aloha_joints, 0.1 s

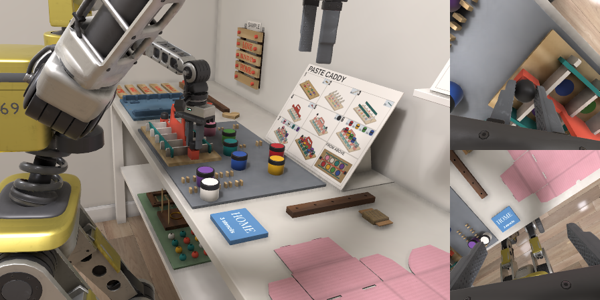R joints 147 33 -122 83 -46 101 -128, 420 -200 407, 0 0 -100, -19 -98 0, 110. L joints 99 75 -114 131 -98 77 -86, 314 284 67, 0 0 -100, -62 79 0, 26. Torso joints 382. Base. Camera 131 -798 487, 23 90 -37, 97 -23 6
[1.731, 1.315, -1.988, 2.292, -1.714, 1.352, -1.494, 0.24, 2.571, 0.583, -2.125, 1.450, -0.796, 1.764, -2.241, 1.00, 0.382, 0.000, 0.000, 0.000]

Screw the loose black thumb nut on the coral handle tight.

[1.748, 1.312, -2.011, 2.292, -1.717, 1.343, -1.963, 0.00, 2.570, 0.582, -2.125, 1.449, -0.796, 1.764, -2.241, 1.00, 0.382, 0.000, 0.000, 0.000]
